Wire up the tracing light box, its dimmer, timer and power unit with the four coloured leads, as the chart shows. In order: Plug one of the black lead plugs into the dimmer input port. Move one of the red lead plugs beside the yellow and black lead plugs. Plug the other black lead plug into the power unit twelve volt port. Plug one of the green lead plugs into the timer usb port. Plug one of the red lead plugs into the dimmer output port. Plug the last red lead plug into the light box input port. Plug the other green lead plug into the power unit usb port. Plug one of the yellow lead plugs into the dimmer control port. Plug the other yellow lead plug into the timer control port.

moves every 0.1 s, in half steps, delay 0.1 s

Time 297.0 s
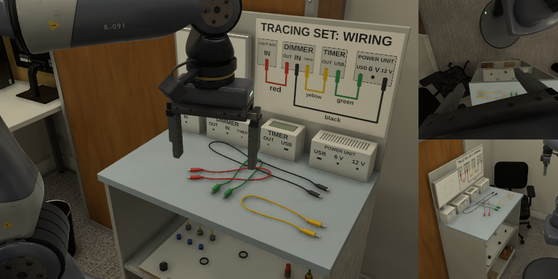C529 R501584381500600499405501532110e418519362

hold
B504502496
B514507486
B528513473
B540518461
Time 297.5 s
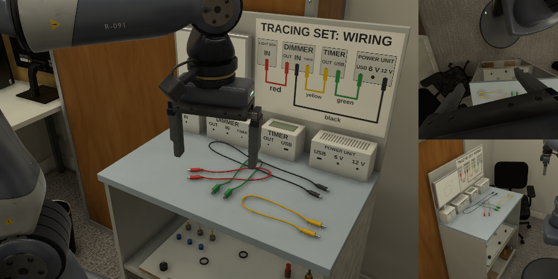C529 R501584384500600500407500536110e418519369

B548522454
B551523451
B550522452
B544519457
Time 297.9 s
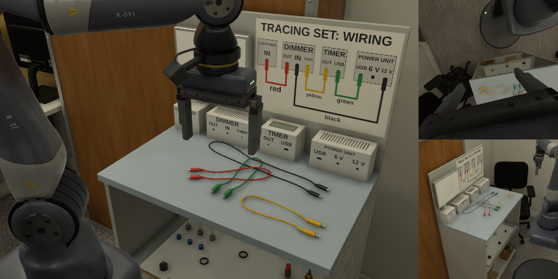C529 R504584397500600499413501549110e419519393

B535516465
B523511477
hold
hold
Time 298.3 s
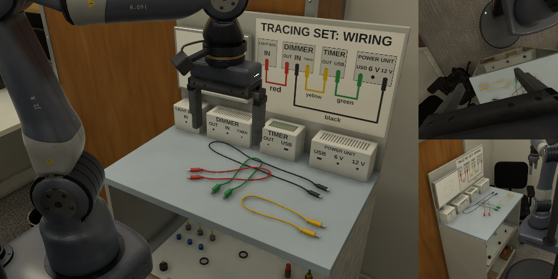C529 R506584403500600499416501555110e421519404

hold
hold
R502502504500502500460
R514512515500510500460
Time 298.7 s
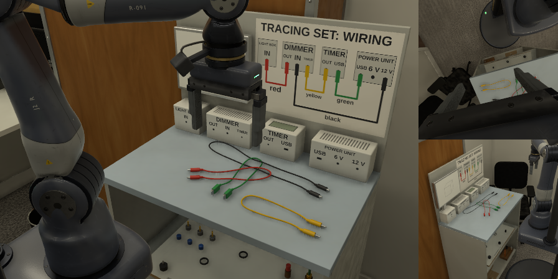C529 R506584402500600499417501555110e421519404

R528524531500520500460
R544536552500534500460
R557546564500544500460
R564554572500548500460
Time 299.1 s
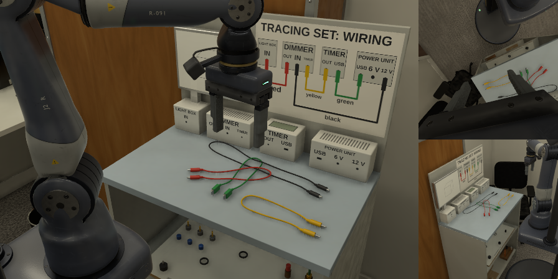C529 R515592412500600499432501573074e432519404

R566556573502550500460
R565558575502552500461
R565560575500550500500
R564560574500550500500
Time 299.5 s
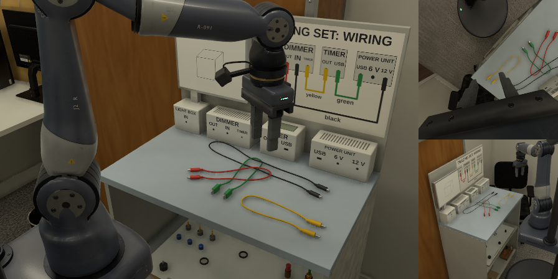C529 R529605429499600499464501593038e451521409

R564560574502550498500
R564562574502550498500
R564564572502548498500
R564566572502548500500
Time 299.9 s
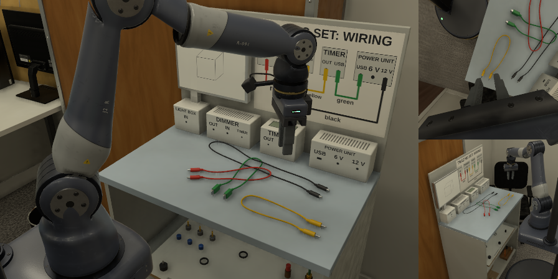C529 R543618445499600499500501600026e469528418

R562566570502548500500
R562568568500548498500
R562570568500548498500
R562572570502546498500
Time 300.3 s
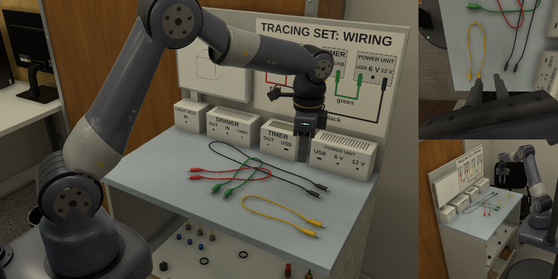C529 R557634460499600499536501593026e486541428

R560570568502546498500
R555566562500542498500
R550560555500538498500
R539544542502530498500
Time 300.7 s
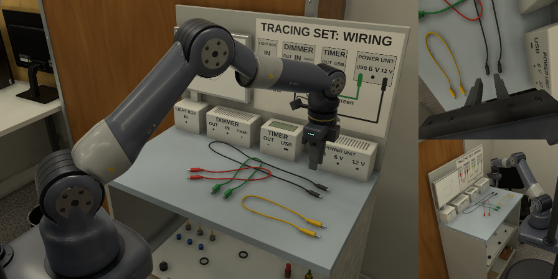C529 R569649474500600499563501577026e498559438

R525528525502520498500
R511512511
hold
R500496500502500500500
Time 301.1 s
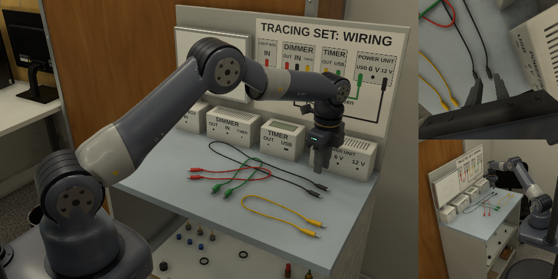C529 R572653478500600499570500571026e501565441

hold
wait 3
R498498496
R498496496
hold
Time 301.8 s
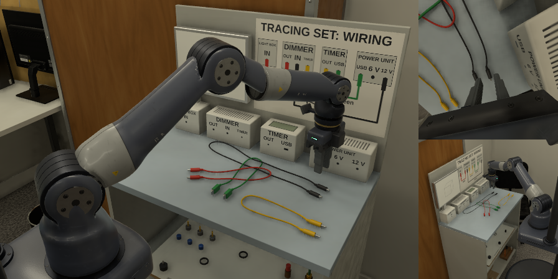C529 R572653477500600500570500571026e501565440

hold
hold
R502524496
R504552496
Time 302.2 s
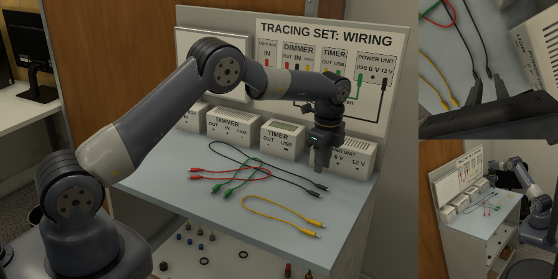C529 R572654477500600500570500571026e502565441

R504562496
R502556496500502498500
R500540496
R498524498
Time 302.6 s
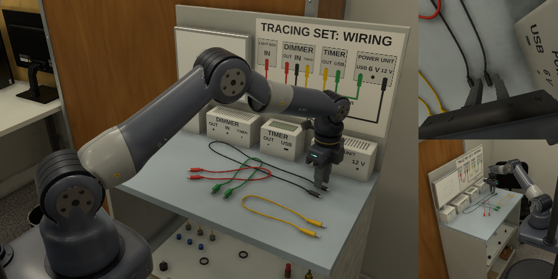C529 R573666477501600500571500571026e504571442

R498510500
hold
hold
R500500500500500500473
hold
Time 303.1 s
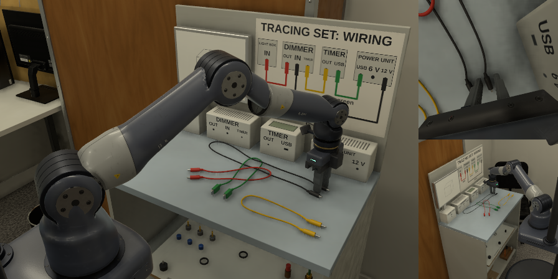C529 R573668477501600500571500571026e505572442

hold
R498500498
hold
hold
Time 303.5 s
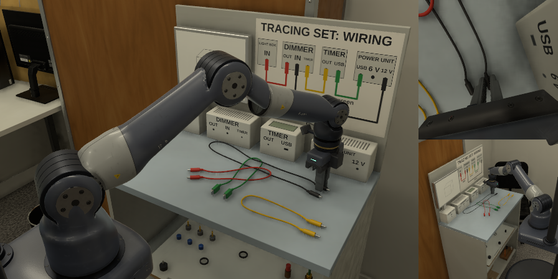C529 R573668477501600500571500571011e505572442

R498474498
R496448500500498500500
R485432510500490500500
R468432524500478500500
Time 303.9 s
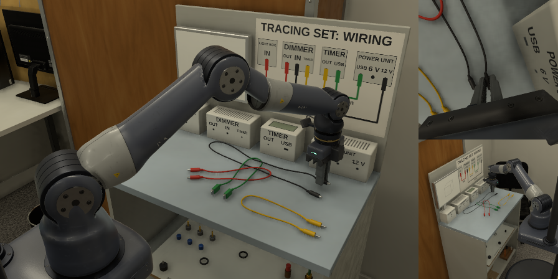C529 R572659478501600500568500573011e502567441

R444450542500460500500
R423472555500446500500
R416484561500442500500
R416486563500440500500
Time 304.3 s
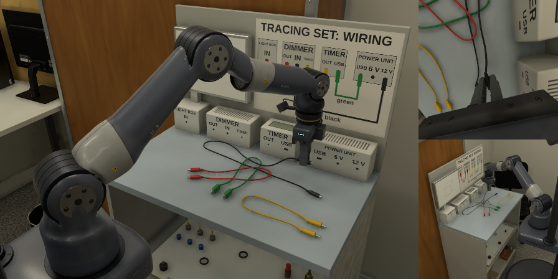C529 R558652489501600500538500593011e493558446

R416490563500440500500
R414492562500440500500
R414496562500440502500
R414500564500440502500
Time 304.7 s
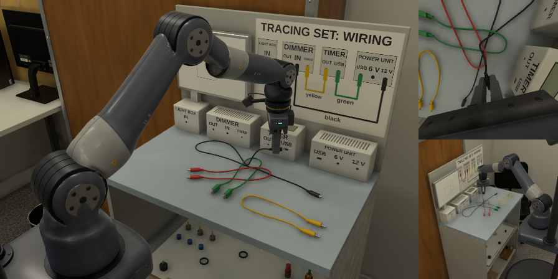C529 R540650503501600500493500600011e483553452

R416504563500440500500
R418506561500440500500
R416510561502440500500
R416514561502440502500
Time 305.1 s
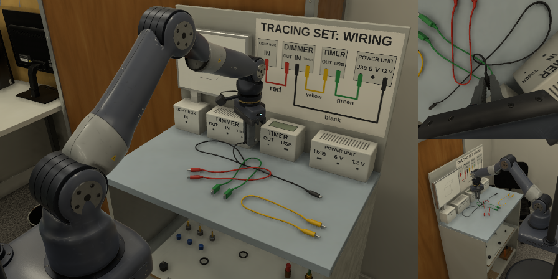C529 R522652518501600500449501586011e475552459

R418514561500440502500
R424514559500444500500
R440510545502458500500
R461506528502472500500
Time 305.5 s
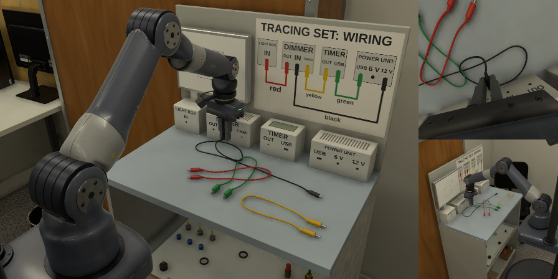C529 R506655530501600500420501560011e467554466

R481502512500486500500
hold
R500498498
hold
hold
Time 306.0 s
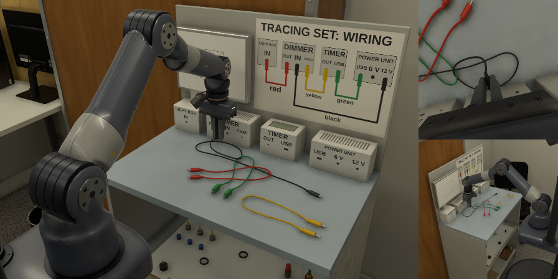C529 R503656532501600500416501554011e466555467

hold
R502498498
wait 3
R507510509
R514520521
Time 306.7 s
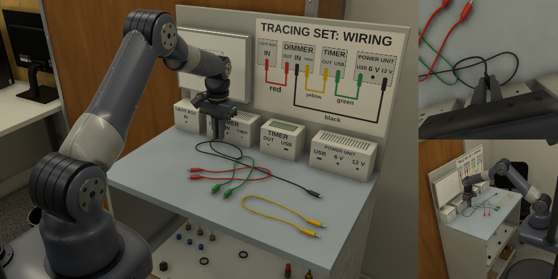C529 R504656532501600500416501555011e467556468

R515518523
R512508521
R512502517
R511500513
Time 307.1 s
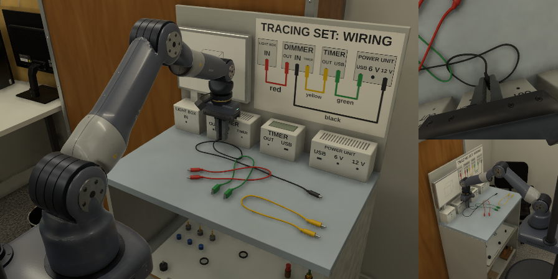C529 R507659537501600500416501555011e469562472

R509498513
R512500515
R514500517
R514500519
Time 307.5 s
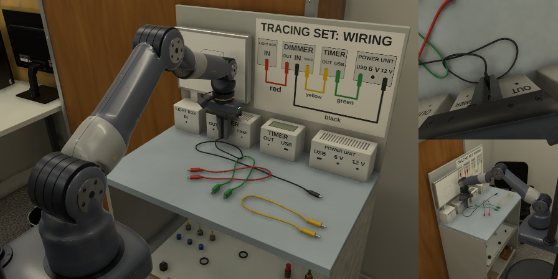C529 R508659539500600499416501554011e470566473

R511500513
hold
R511500511506500497500
hold
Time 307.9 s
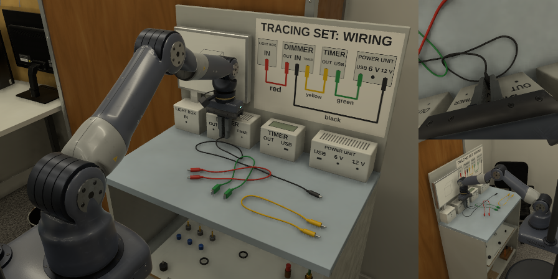C529 R508659540500600498416501554011e470567474

hold
R509498507
R504500504
R502498500
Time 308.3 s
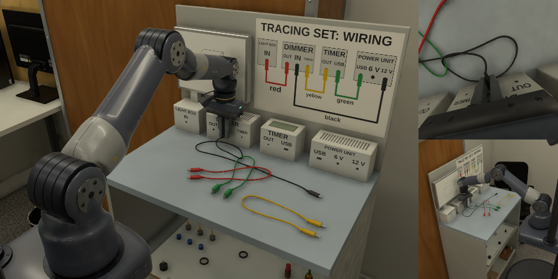C529 R508659540500600499416500554011e470566473

R502498496
R500498496
hold
hold
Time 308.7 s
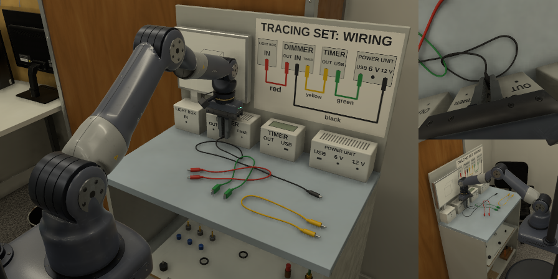C529 R508659540501600500416500554011e470564473

hold
R500498496500500500515
hold
hold
hold
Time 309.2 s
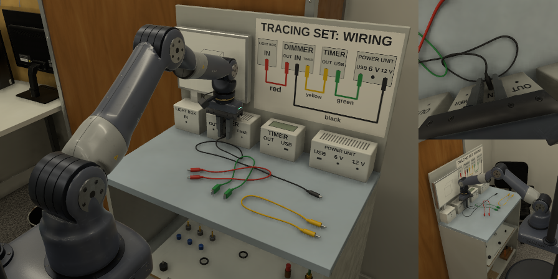C529 R508659540501600500416500554026e470564473

R500494496
R495474490500496500500
R490454481500486500500
R478454462500454500500
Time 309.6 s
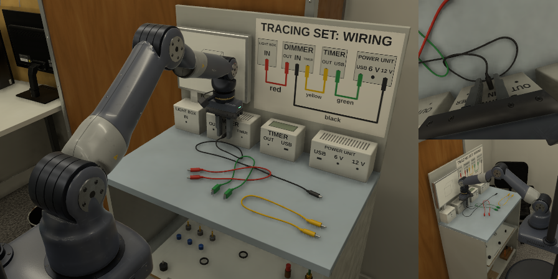C529 R508656539501600500415500552026e469560470

R470466443500422502500
R465480435500404502500
R467490435500398500500
R465496433500394500500
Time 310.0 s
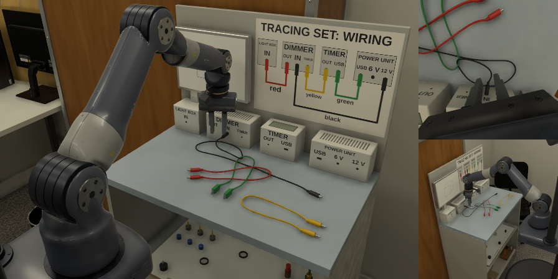C529 R501650527500600500400500496026e464547462

R465498433500394500500
R467502433500396500500
R467508435500396500500
R467512435500396500500
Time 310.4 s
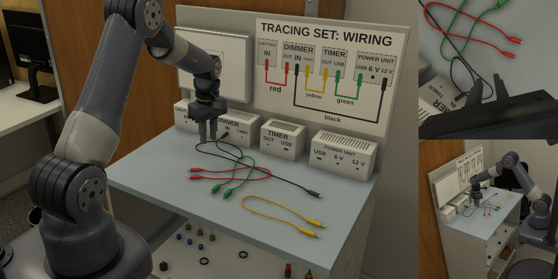C529 R494650513500600500433500426026e459539454

R469512439500404500500
R475508452500424500500
R482504468500448500500
R492502483500472500500
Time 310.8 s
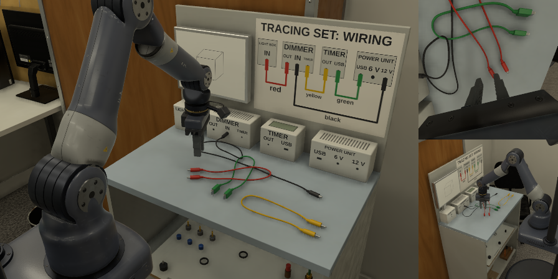C529 R487653502500600500490500400026e457535449

hold
R500500498
hold
hold
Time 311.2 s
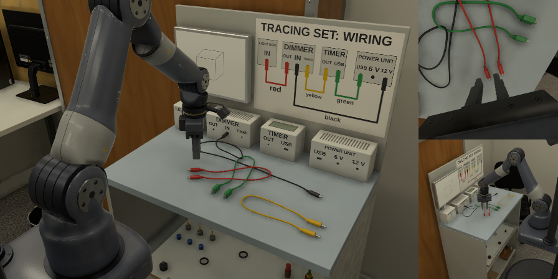C529 R487653501500600500498500400026e456534448

hold
hold
R500500500
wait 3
R496524500500498498500
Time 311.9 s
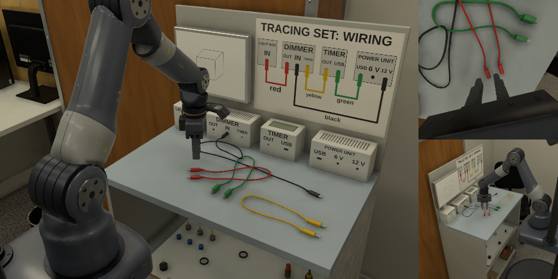C529 R487653501500600500498500400026e457535448

R494550505500496498500
R494560505500496500500
R498552502
R498540500
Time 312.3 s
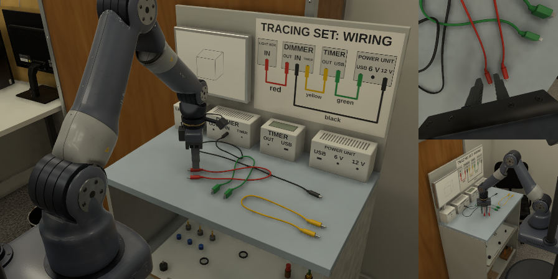C529 R486665502500600500500500400026e459540455

R500524498
R500510498
R500504498
R500504498500500500474
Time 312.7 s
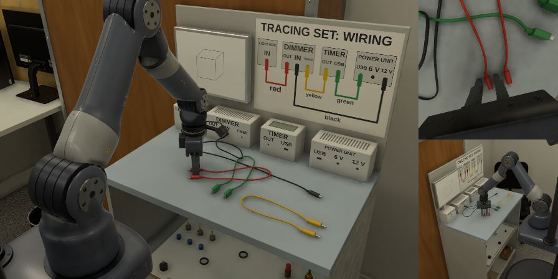C529 R486668502501600500500500400026e460542457

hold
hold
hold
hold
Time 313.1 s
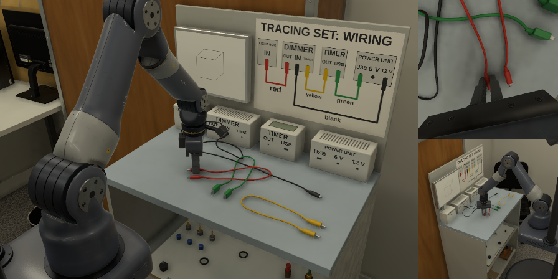C529 R486668502501600500500500400011e460542457

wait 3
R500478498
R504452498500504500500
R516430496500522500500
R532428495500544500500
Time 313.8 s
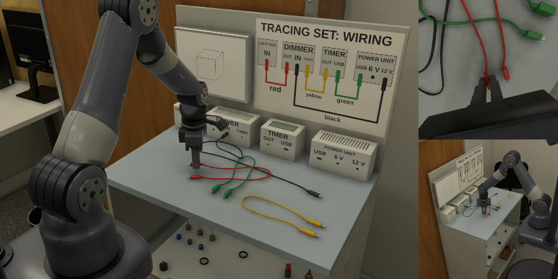C529 R487659502501600500493500400011e458538452

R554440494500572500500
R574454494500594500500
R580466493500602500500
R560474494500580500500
